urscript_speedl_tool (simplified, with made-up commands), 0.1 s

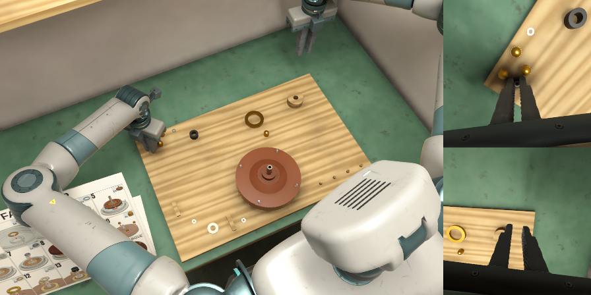R 227 951 822, 0 100 0, 95 0 33, 19. L -252 1101 565, 0 100 0, 92 0 -40, 10. Base. Camera 1128, -2 89 45, 100 3 0

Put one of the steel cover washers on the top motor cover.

right: speedl(in_tool([0.000, 0.000, 0.000, 0.00, 0.00, 0.00]), a=5)
right: rq_move(218)
left: speedl(in_tool([0.000, 0.000, -0.120, 0.00, 0.00, 0.00]), a=5)
left: rq_move(239)
set_base([0.000, 0.000, 0.00])
